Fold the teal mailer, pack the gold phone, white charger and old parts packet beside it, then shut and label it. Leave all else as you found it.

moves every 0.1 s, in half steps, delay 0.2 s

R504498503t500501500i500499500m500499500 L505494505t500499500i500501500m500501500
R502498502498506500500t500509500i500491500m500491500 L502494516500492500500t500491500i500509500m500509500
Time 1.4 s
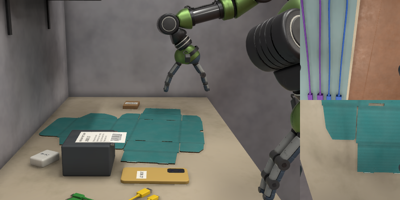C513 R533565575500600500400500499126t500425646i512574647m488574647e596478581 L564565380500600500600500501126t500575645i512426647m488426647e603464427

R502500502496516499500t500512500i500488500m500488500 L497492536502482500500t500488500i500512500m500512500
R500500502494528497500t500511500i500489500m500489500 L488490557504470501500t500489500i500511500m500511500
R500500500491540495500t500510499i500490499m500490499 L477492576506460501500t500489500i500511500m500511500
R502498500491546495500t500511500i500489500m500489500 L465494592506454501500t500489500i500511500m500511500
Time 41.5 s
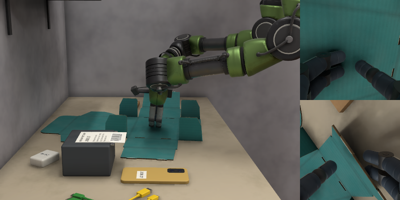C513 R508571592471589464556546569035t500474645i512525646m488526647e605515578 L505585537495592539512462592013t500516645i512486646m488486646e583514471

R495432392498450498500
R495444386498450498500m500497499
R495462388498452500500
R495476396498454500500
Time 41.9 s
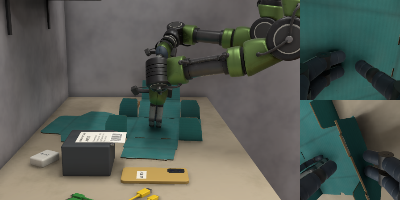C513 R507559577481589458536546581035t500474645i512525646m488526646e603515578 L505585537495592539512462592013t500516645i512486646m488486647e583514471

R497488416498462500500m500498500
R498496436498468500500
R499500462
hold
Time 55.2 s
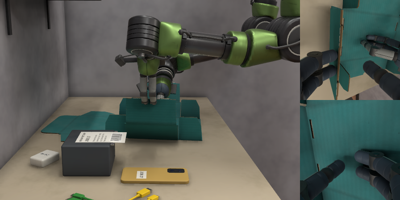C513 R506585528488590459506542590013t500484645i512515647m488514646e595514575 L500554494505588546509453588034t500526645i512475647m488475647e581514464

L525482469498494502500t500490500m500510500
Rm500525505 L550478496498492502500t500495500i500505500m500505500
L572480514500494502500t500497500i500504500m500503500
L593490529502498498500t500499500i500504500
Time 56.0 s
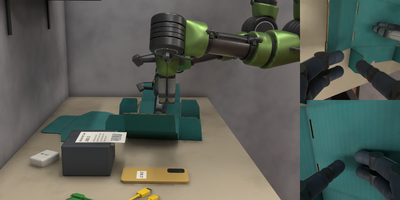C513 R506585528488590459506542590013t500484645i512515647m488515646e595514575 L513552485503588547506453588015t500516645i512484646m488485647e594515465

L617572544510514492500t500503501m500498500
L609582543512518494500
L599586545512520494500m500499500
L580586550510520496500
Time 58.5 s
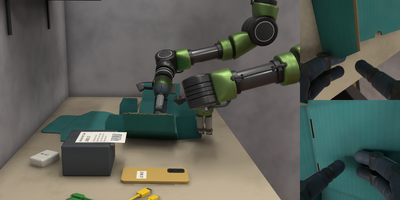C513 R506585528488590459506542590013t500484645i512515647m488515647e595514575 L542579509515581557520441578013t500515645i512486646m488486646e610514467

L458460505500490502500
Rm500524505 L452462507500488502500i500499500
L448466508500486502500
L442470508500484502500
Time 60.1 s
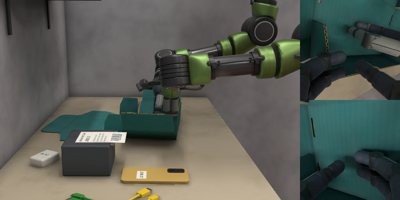C513 R506584528488590459506542590013t500484645i512515647m488516647e595514575 L514568512499581559498441581012t500515645i512486646m488488645e599515466

R508478504 Li500494502
R504458512t500496500i500504500m500521503 Lm500495502
R487438532506500498500t500494500i500506499m500519500 Li500493502m500494502
R468424553512500494500m500502498 Lm500494503
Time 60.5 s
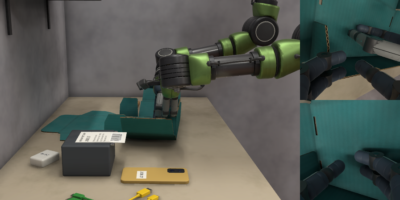C513 R507583528488590459506542591017t500484645i512515647m488523650e596514575 L514568512498581558497441581011t500515645i512486646m488488645e599515466

R450422576520500491500i500503500m500487496 L502510504m500493503
R437426594526500487500m500483496
R429436606531500483500 Lm500493503
R424448614535500481500
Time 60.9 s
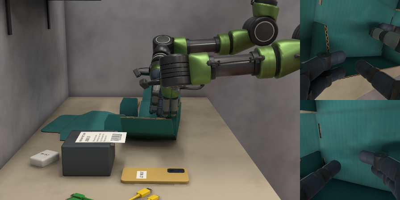C513 R503572535490593464507537593031t500479645i512520646m488534649e595514575 L514568512498581558497442581012t500515645i512486647m488488646e599515466

R420466618535500481500m500497500 Lm500492503
R420486618533500483500
R429506600526500485500m500499500
R440522580520502489500 Lm500491502
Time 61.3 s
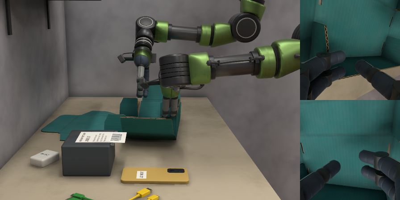C513 R491564553499598480509520598025t500479645i512520647m488522647e580511577 L513568512498581558497442581012t500515645i512485647m488487647e599515466

R460520549514502492500
R479512525
R494504510504500500500 Lm500490502
hold
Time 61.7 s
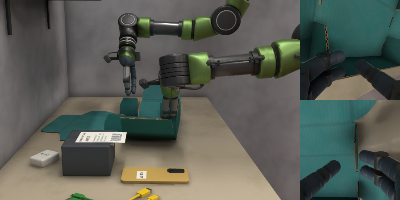C513 R481566567506600492511507599025t500479645i512520647m488520647e565505580 L513568512498581558497442581012t500515645i512485647m488487647e599515466

R500500500
hold
R500504500i500499500m500499500
R504520502500502500500t500504499i500497499m500497499 Lm500489503
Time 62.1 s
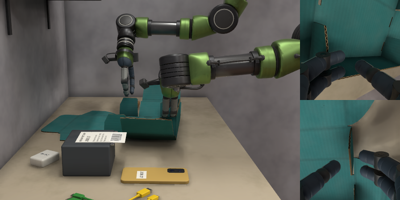C513 R480567568506600494511505599025t500479645i512520647m488520647e564504580 L513568513498581558497442581013t500515645i512485647m488487646e599515466

R508538504500504500500t500503500i500496500m500497500
R508546504t500504500i500496500m500496500 Li500495502
R506544500t500502500i500498500m500498500
R504532500t500509497i500492498m500492498 Lm500488503
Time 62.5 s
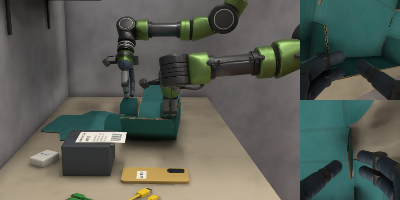C513 R481570568506600494512505599019t500481645i512518646m488518646e564504580 L513568513498581558497442581013t500515645i512485647m488487646e599515466

R502520498t500504500i500495500m500495500 Li500496501
Rt500503501
Rt500501502i500497501m500497501
Rt500503501i500496501m500496501
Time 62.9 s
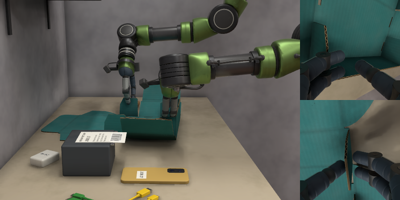C513 R481575568506600494513505599008t500487644i512512646m488512646e564504581 L513568513498581558497442581013t500515645i512485647m488487646e599515466

R502500500t500505500i500495500m500495500
R504502500500500506500t500505500i500495500m500495500 Lm500487503
R508502500502500512500t500505500i500495500m500495500 Li500497501
R516498498503500524500t500506497i500494497m500495498
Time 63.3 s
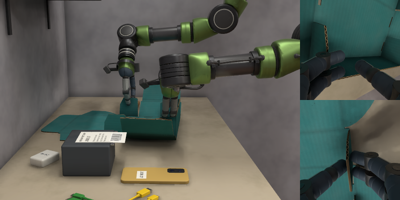C513 R481576568506600494513505599001t500490646i512508647m488509647e564504580 L513568513498581558497442581013t500515645i512485647m488487646e599515466

R524496497505500532500t500513493i500489494m500490495
R530494495505500542500t500520487i500483490m500484491
R534492495507500546500m500485492 Lm500486503
R536490495506500550500t500519490i500483492 Li500497500
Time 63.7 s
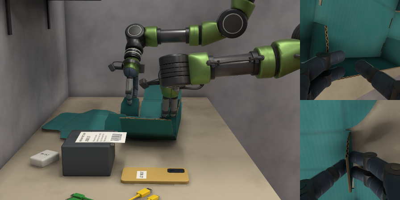C513 R483575568493600496512505599000t500492645i512507647m488507646e572508580 L513568513498581558497442581013t500515645i512485647m488487646e599515466

R536492493506500550500t500519490
R536494493506500552500m500486494
R536496493506500552500
R536500493506500552500
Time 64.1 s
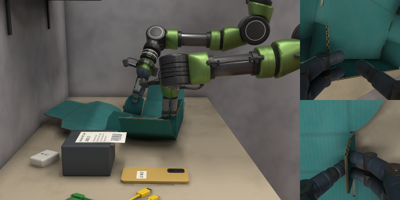C513 R488574568467594499511505599000t500492645i512507647m488506645e591513578 L513568513498581558497442581013t500515645i512485647m488486646e599515466

R536502493504500550500 Li500498501
R536504495505500540500 Lm500486504
R538508495503500526500
R538512495502500514500
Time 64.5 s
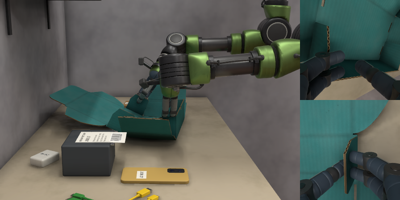C513 R492574567443582502510504599000t500491645i512507647m488506645e609515576 L513568513498581558497442581013t500515645i512485646m488486646e599515466

R538518493 Li500499501
R538524493
R538530493 Lm500485503
R538536493
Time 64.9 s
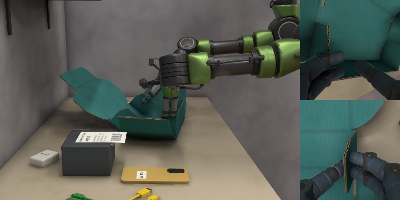C513 R497574567435576503510504599000t500491645i512507646m488506646e618514575 L513568513498581558497442581013t500515645i512485647m488486647e599515466

R536542493
R530544495 Li500499500
R522544497
R514542498
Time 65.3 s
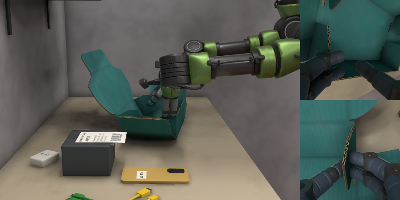C513 R502576566434575503510504599000t500491645i512506645m488505646e623514575 L513568513498581558498441581013t500515645i512485647m488486647e599515466

R506540498 Lm500484503
hold
R496528500
hold
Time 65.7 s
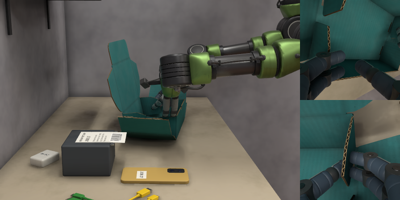C513 R505580565434575503510504599000t500491645i512507645m488505646e625513574 L514568513498581558498441581013t500515645i512485647m488486647e599515466

Li500499500
hold
Lm500484503
Rt500522488i500482493m500485492 L500512502
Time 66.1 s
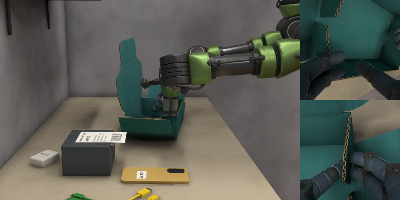C513 R505581565434575503510504599000t500491645i512507645m488505646e625513575 L514568513498581558498441581013t500515645i512485647m488486647e599515466

Rt500523487i500481492m500483491 L492510502504504498500
L482506499506506498500
L472506501504500500500m500484503
L462508503504490500500i500501500
L458510503502484502500
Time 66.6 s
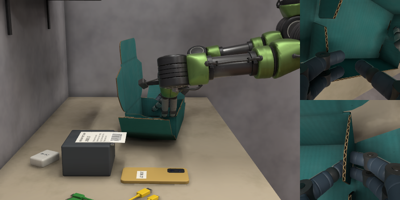C513 R505581565434575503510504599000t500492644i512507645m488505646e625513575 L513568513499580560498440580014t500515645i512485647m488485647e597515466

L458510505502480502500
L460512505502478506500m500487503
L464514505504480510500
L470518505504486510500m500489503
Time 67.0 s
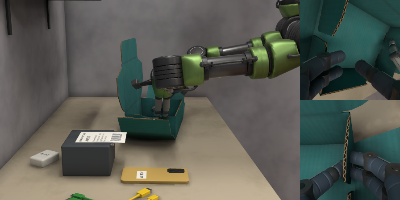C513 R505581565434575503510504599000t500492644i512506645m488505646e624513575 L506568513494580560492440579014t500515645i512486647m488483647e595515466

L476522503502492510500
L484524504m500489503
Rt500518491i500485494m500487493 L492524504m500490502
R496510500t500506497i500495498m500495498 L498522508502500502500m500490502
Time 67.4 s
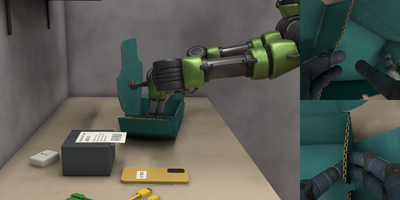C513 R505581565434575503510504599000t500492644i512506645m488505646e624513575 L501569514486579560489439578014t500515645i512486647m488483648e594515466

R496508500t500499500i500501500m500501500 L504520512m500490502
R498504500t500498500i500502500m500502500 L508518516i500497501m500490502
R500496500t500497500i500503500m500504500 L507518518
R504478500t500497500i500504500m500504500 Li500495502
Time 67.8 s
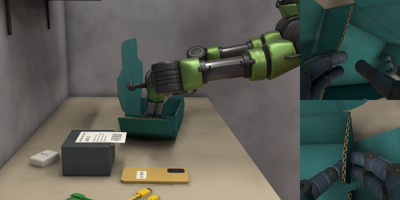C513 R505582565435576503510504599000t500490645i512508645m488506646e624513575 L500570515485579560490438578012t500515645i512488646m488485647e593515466

R510460498t500488500i500512500m500513500 Li500494502
R520440497t500490500i500511501 Li500492503
R524424499498500500500m500510500 Li500491503
R522410517490506496500t500497501 L506514502i500490503m500488503
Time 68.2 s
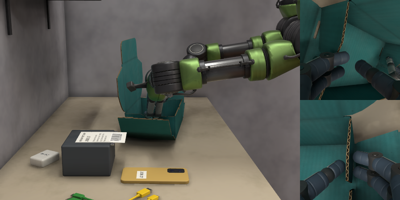C513 R506578565436576503509504599014t500483645i512515645m488514646e625513574 L500571517485579560490438578010t500515645i512491645m488486646e594515466

R517402539480512489500 Li500489504
R512402564470518485500 Li500488504
R513408584463520481500 Li500488504
R521424601461524481500 Li500487504m500487503
